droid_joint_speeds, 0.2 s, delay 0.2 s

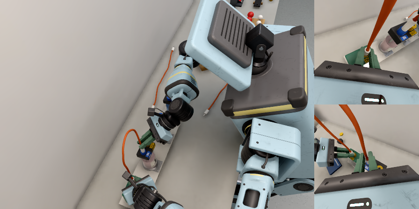R joints 117 -9 -91 94 -145 67 76, 483 251 212, 65 54 -54, 64 -77 -1, 12. L joints 124 91 -109 117 -75 32 -29, 490 370 127, 57 -50 -65, -68 -73 -3, 14. Torso joints 400. Base. Camera 150 726 1103, 29 -58 -76, -94 -31 -12

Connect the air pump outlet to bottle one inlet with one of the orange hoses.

[-0.02, 0.00, -0.01, 0.00, 0.00, 0.00, 0.01, 0.89, 0.00, 0.00, 0.00, 0.00, 0.00, 0.00, 0.00, 1.00, 0.000, 0.000, 0.000, 0.00]
